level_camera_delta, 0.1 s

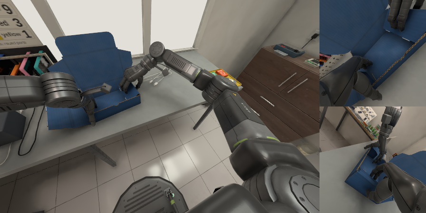R -112 395 406, -28 96 -3, -78 -24 -57, 40, tips 16 20 124, 24 76 125, 6 75 124, -10 41 63, -22 39 57. L -252 420 261, 3 98 -17, 40 -17 -90, 96, tips 10 5 124, 21 -103 125, 3 -108 125, -11 -101 122, -28 -103 103. Base. Head -24 40. Camera 446, 7 79 61, 100 -9 0

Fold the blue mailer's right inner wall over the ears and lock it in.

R499505501511503484483t500503500i499497500m500497500r500501500l501501499 L501504499498500499497t500499500i500498499m498504501r503501500l500499500 B500500500
